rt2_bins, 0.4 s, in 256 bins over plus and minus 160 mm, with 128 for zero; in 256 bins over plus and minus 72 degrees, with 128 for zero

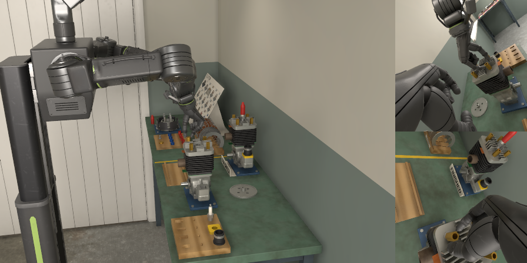R 453 35 247, -25 -16 -95, 80 52 -30, 11, tips 13 23 105, 13 56 105, 6 36 60, -8 34 52, -18 33 47. L 447 228 313, 12 -29 -95, -35 88 -31, 18, tips 14 -18 90, 14 -60 91, 5 -36 62, -8 -34 55, -18 -32 50. Base. Camera 230 -1392 776, 17 93 -34, 98 -18 -2

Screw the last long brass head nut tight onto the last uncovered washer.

0 127 129 128 130 126 211 221 128 128 128 128 128 128 128 128 128 128 128 131 128 128 129 128 128 128 128 128 128 197 128 128 128 128 128 128 128 128 128 128 128 128 128 128 128 128 128 128
